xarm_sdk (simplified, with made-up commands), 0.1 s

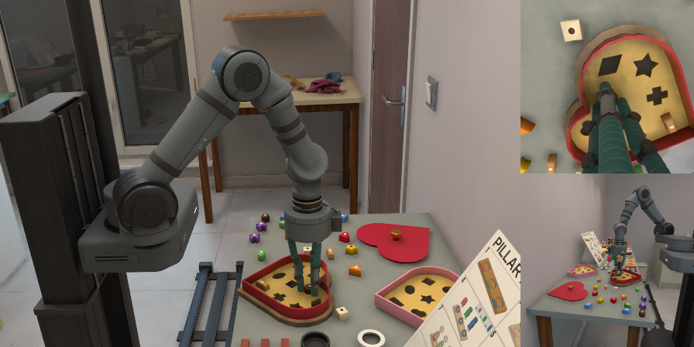R 425 -8 32, 0 0 -100, -51 -86 0, 24. Base. Camera 404 -950 696, -7 92 -38, 100 5 -6
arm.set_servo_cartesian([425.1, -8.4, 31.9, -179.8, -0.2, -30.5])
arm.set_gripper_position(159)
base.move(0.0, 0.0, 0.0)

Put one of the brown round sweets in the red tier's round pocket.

arm.set_servo_cartesian([425.1, -8.4, 30.9, -179.8, -0.2, -30.5])
arm.set_gripper_position(262)
base.move(0.0, -0.2, 0.0)
